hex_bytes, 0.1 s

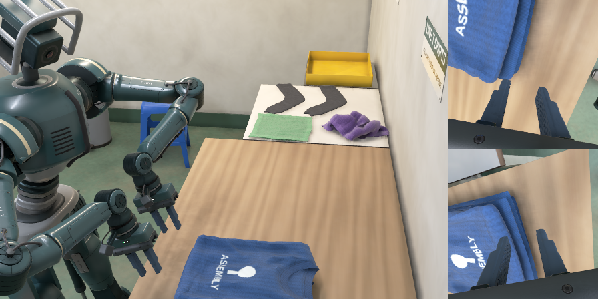R -209 899 1105, 37 93 -6, -91 37 19, 34. L -173 901 1293, 37 93 -7, -91 37 16, 34. Base. Camera 1836, -1 46 89, 100 2 0

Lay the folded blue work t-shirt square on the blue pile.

7F97FC7D07D67E880BB137FF7F47C17D68037FCB1B800800800
